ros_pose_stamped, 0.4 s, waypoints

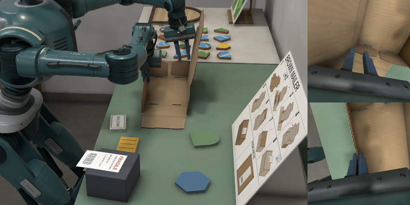R 379 102 57, 0 32 -95, 100 1 0, 3. L 508 233 89, 18 0 -98, -98 -1 -18, 23. Base. Camera 564 -1488 814, -9 88 -47, 100 9 -1
right_pose: {position: {x: 0.3795, y: 0.1020, z: 0.0573}, orientation: {x: -0.693, y: -0.703, z: -0.116, w: 0.115}}
right_gripper: {position: 0.0027}
left_pose: {position: {x: 0.5077, y: 0.2327, z: 0.0893}, orientation: {x: -0.707, y: 0.701, z: -0.065, w: 0.064}}
left_gripper: {position: 0.0228}
base: {forward: 0.0000, left: 0.0000, turn_left: 0.000}

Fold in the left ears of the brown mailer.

right_pose: {position: {x: 0.3807, y: 0.1028, z: 0.0456}, orientation: {x: -0.693, y: -0.703, z: -0.112, w: 0.113}}
right_gripper: {position: 0.0000}
left_pose: {position: {x: 0.4783, y: 0.2336, z: 0.0831}, orientation: {x: -0.710, y: 0.704, z: -0.008, w: 0.003}}
left_gripper: {position: 0.0617}
base: {forward: -0.0001, left: -0.0001, turn_left: 0.000}
